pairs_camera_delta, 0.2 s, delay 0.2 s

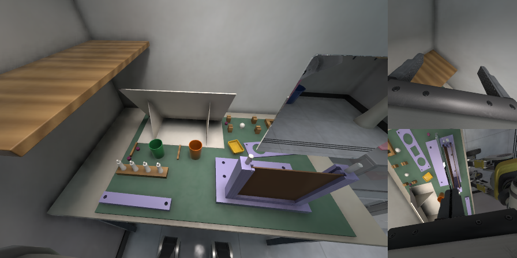R 227 -78 129, 0 69 72, -10 72 -69, 2. L -169 -469 129, -44 -24 86, 87 -36 34, 110. Base. Head 5 46. Camera 510, 0 -69 -72

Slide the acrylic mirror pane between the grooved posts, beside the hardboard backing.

R: position x=+1 y=+14 z=+15 rotation rx=-0.5 ry=+0.0 rz=+0.0 grip=-2 | L: position x=+0 y=+0 z=+0 | base forward=+0 left=+0 turn_left=+0.0
